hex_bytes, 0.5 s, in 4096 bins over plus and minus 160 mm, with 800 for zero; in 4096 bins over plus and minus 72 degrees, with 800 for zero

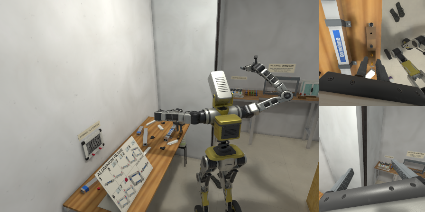R 782 382 1740, -3 7 100, 96 -26 5, 110. L 138 984 1673, 0 100 0, 80 0 -59, 24. Base. Camera 1061, -2 39 92, 100 6 0

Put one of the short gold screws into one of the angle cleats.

8008008008008008000007EA7F097E7F57F5800C92800800800
